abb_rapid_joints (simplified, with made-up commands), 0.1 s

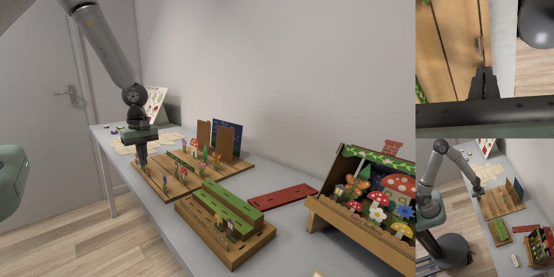R joints -25 36 -23 126 35 24 64, 439 34 41, 0 0 -100, -100 1 0, 2. Torso joints 553. Base. Camera 251 -586 315, 58 76 -30, 80 -61 -1
MoveAbsJ [-25.2,35.7,-23.5,126.4,34.5,24.2,64.0], v10, fine, tool0;
g_MoveTo 1.6;
Set_torso [553.3];
Set_base [0.0,0.0,0.0];

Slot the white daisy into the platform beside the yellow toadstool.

MoveAbsJ [-25.5,35.4,-23.8,126.4,34.3,24.5,64.2], v20, fine, tool0;
g_MoveTo 0.2;
Set_base [-0.2,0.0,0.0];
